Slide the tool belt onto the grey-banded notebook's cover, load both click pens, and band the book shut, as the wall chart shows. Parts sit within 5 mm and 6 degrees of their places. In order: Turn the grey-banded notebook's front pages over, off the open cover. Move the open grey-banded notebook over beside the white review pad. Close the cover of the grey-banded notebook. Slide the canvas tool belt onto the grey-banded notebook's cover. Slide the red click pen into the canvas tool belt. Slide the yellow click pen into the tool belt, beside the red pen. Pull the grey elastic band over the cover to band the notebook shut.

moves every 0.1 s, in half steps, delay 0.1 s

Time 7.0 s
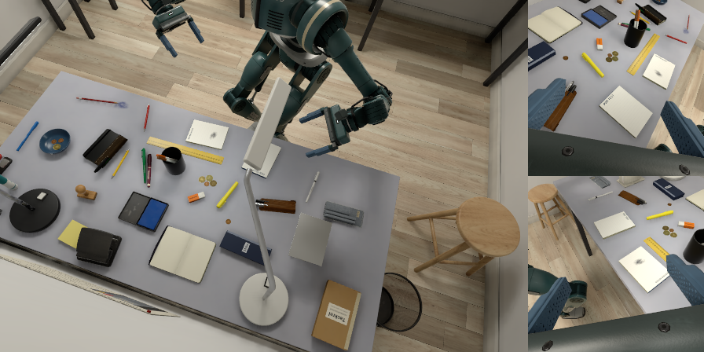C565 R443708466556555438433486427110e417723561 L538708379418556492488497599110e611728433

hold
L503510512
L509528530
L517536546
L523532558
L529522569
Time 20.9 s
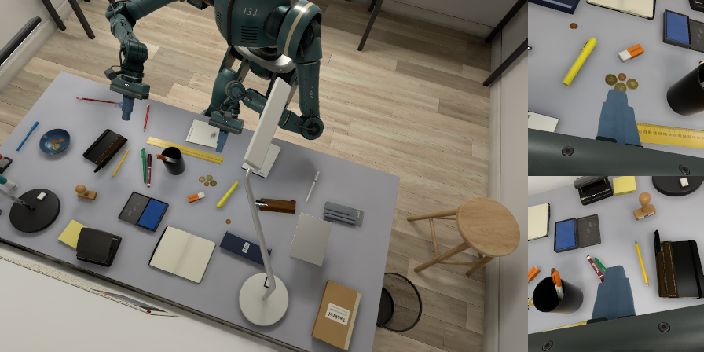C565 R394726397478567429405500530000e375712506 L471750384477567429405500530000e551743413

B553483564
B546485556
B538488547
B528491534
B517494521
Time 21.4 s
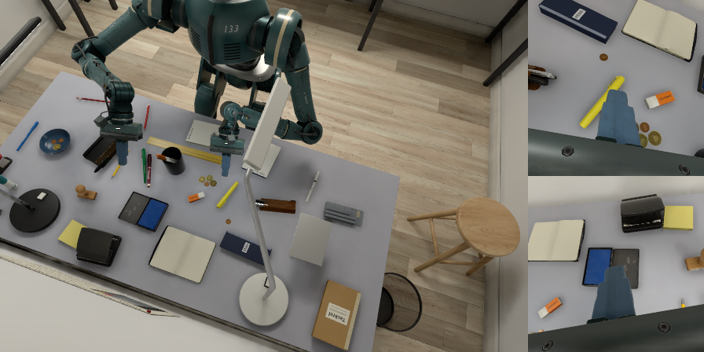C565 R399726359494567426400500509000e357712458 L478750363493567426400500509000e549743408

hold
hold
hold
hold
hold
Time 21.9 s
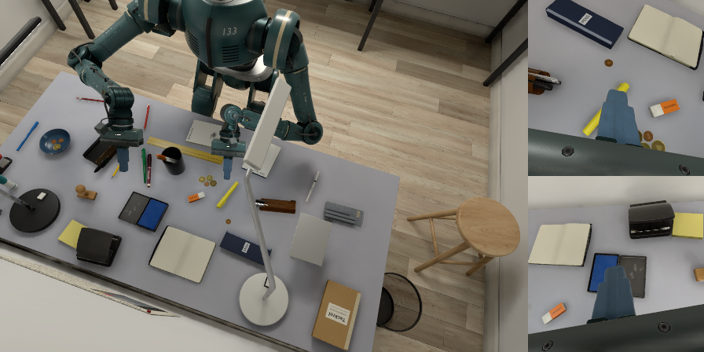C565 R401725356495567426400500506000e355712451 L479750361495567426400500507000e549743408

hold
R502502494 L499500493
R518516468502494501500 L487506460503502499500
R535530439503486499500 L474512424507506499500
R541538424504484500500 L470514407509508499500
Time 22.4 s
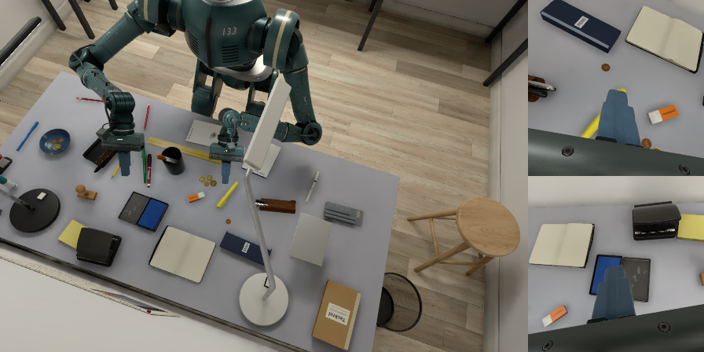C565 R403728351498568426400500503000e357713448 L477751355495568427400500508000e548743406

R541536424504484500500 L471512405507506499500
R541536429503484499500 L470512407507506499500
R539538434502486501500 L472510408507508499500
R535544443502488501500 L476508409509510499500e462478471
R531546452 L483506412510512498500
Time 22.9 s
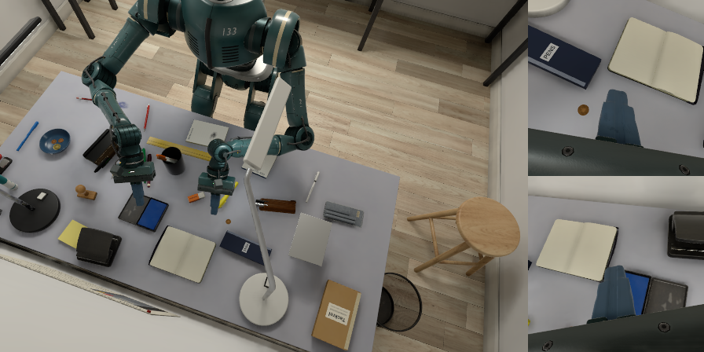C565 R415739331508571430401500488000e370714435 L469754329491574433401501514000e539737397

R525552461500498500500 L485504418510516498500
R524556469 L489502419510518498500
R523558473 L494500421512518497500
R521556476 L496498429512518497500
R512534488 L497498455505512498500
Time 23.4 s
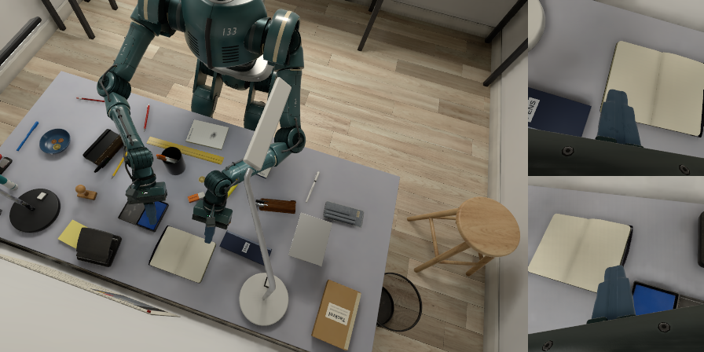C565 R422754322510571430401500486000e382717428 L467755306483581444404500529000e530727388

hold
R500498500
L502500501500500500500
R502502496 L502506496502500501500
R506518485 L506524485504500506500
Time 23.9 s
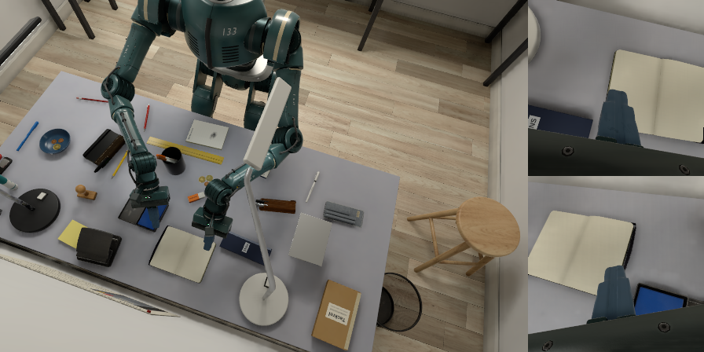C565 R423757321510571430401500486000e385719428 L467755303481582446405500532000e527723386

R512534472503502499500 L509544473503500512500
R514542467504504500500 L512556468504500515500
R513540469504504502500 L513554469504500515500
R507536479 L511548474503500512500
R505530489502500501500 L506544481503498508500
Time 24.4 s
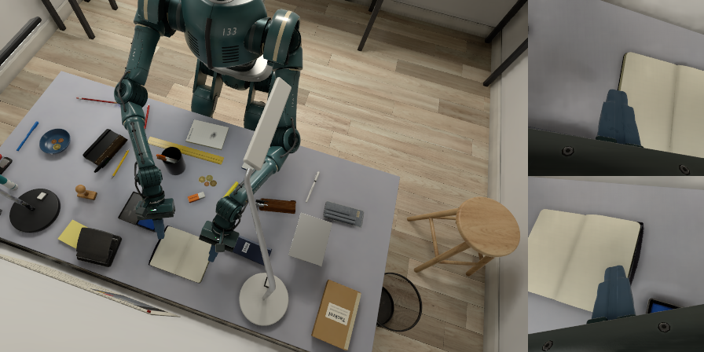C565 R426766313508573432401500488000e396718423 L470768295472581449406488532000e525725387

R502528496 L499534491
R500526500 L496526498501500503500
R499526502 L500522500
R500524500 L500516500
hold
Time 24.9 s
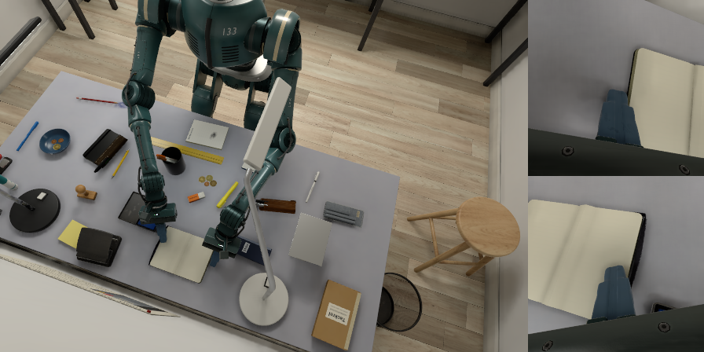C565 R427772312508573432401500488000e403719421 L470776294469581450406484531000e521725387

R499520502 L498506499
hold
hold
hold
hold
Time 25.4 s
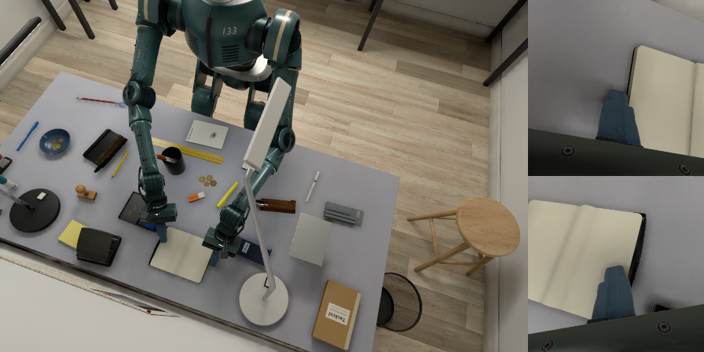C565 R427772312508572431401500488000e403719421 L469777294469581450406484531000e521725387

hold
L502504496
hold
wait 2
R499528502 L499508497
R499536502 L499510497
